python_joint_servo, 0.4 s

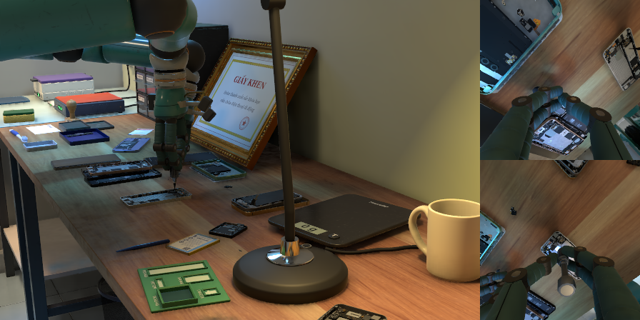R joints 118 51 -90 99 96 -76 -153, 507 -78 74, 0 -1 -100, -70 -71 0, 4, tips 0 -10 145, 12 10 146, -12 12 146. L joints 103 39 -73 67 -78 90 -89, 549 66 34, -28 -12 -95, -70 -65 29, 0, tips 0 6 145, 12 -4 146, -12 -3 146. Torso joints 382. Base. Camera 71 -1256 391, 43 87 -25, 89 -45 -2
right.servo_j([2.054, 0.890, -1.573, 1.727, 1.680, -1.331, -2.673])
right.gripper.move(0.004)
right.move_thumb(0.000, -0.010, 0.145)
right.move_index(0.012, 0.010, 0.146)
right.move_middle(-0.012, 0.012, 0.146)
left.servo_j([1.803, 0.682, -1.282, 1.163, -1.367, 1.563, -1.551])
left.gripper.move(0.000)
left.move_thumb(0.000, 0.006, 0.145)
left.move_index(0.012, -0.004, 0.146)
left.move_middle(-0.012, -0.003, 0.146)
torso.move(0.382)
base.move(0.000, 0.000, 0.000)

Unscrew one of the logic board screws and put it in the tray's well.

right.servo_j([2.072, 0.901, -1.587, 1.736, 1.691, -1.322, -2.035])
right.gripper.move(0.000)
right.move_thumb(0.000, 0.004, 0.139)
right.move_index(0.012, 0.002, 0.143)
right.move_middle(-0.012, -0.002, 0.140)
left.servo_j([1.806, 0.684, -1.281, 1.167, -1.366, 1.565, -1.549])
left.move_thumb(0.000, 0.004, 0.144)
left.move_index(0.012, -0.002, 0.145)
left.move_middle(-0.012, -0.002, 0.146)
torso.move(0.381)
